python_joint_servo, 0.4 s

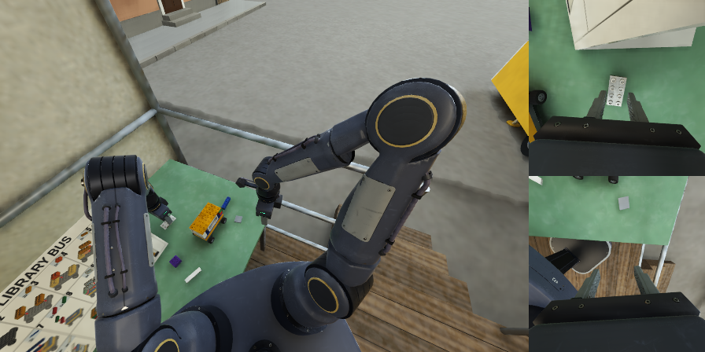R joints -15 20 3 128 -30 42 -13, 330 -140 201, 0 0 -100, 82 -57 0, 62. L joints -14 67 -41 83 28 38 106, 536 263 33, 0 1 -100, 74 67 0, 38. Torso joints 538. Base. Camera 44 -26 805, 58 -21 -79, -34 -94 0
right.servo_j([-0.260, 0.356, 0.047, 2.235, -0.532, 0.732, -0.233])
right.gripper.move(0.062)
left.servo_j([-0.252, 1.164, -0.717, 1.450, 0.485, 0.669, 1.851])
left.gripper.move(0.038)
torso.move(0.538)
base.move(0.000, 0.000, 0.000)

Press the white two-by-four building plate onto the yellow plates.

left.servo_j([-0.242, 1.165, -0.708, 1.447, 0.479, 0.666, 1.830])
